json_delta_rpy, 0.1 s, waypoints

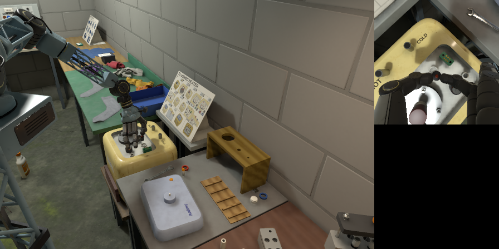R 676 -133 64, -9 -37 -92, -99 13 5, 14, tips 0 -20 158, 30 108 170, 0 17 162, -30 94 176. Camera -455 -644 878, 83 19 -52, 23 -97 0

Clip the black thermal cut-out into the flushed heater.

{"arm": {"position": {"x": 0.8, "y": -2.3, "z": -1.1}, "rotation": {"roll": 0.1, "pitch": -0.3, "yaw": -0.1}, "grip": 0.00, "thumb": {"thumb_x": 0.0, "thumb_y": 15.0, "thumb_z": -9.8}, "index": {"index_x": 0.0, "index_y": 1.0, "index_z": -0.9}, "middle": {"middle_x": 0.0, "middle_y": -25.0, "middle_z": -16.0}, "ring": {"ring_x": 0.0, "ring_y": -0.1, "ring_z": -0.1}}}
